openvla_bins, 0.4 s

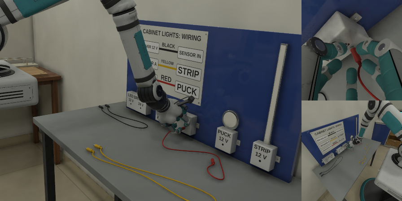R 117 90 1194, 48 47 74, -62 78 -10, 33, tips 0 -25 147, 23 -8 147, 14 20 147, -14 19 147, -23 -8 146. Base. Camera 1301, 5 -96 -29

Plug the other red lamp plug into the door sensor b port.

128 140 137 128 128 128 53 128 128 128 128 128 128 128 128 128 128 128 128 128 128 128 128 128 128
